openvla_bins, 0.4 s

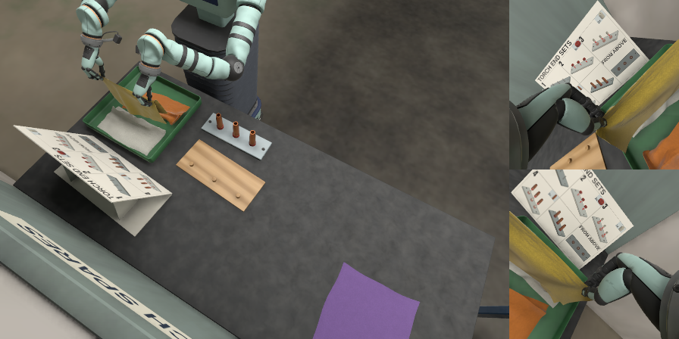R -556 -332 1064, -2 42 91, -49 78 -38, 0, tips 14 28 104, 18 39 104, 6 39 104. L -370 -233 1023, -2 43 90, 50 -78 38, 0, tips 14 -28 104, 18 -40 105, 3 -37 105. Base. Camera 1028, 2 -42 -91

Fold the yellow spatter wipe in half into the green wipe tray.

125 124 148 128 129 130 0 128 128 128 128 128 128 128 128 128 124 125 147 128 129 130 0 128 128 128 128 128 128 128 128 128 128 128 128
